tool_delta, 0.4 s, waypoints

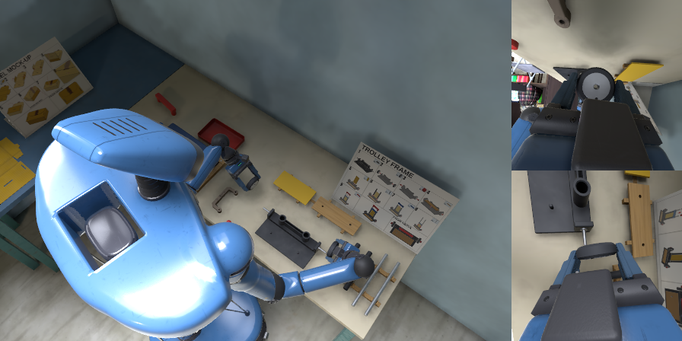R 293 1510 549, -25 81 54, 53 -35 77, 69. L -35 1504 855, 55 72 -43, 68 -9 73, 69. Base. Camera 1593, -1 85 52, 100 1 0

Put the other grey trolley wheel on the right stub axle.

R476472530500506510490 L480465580500486488490
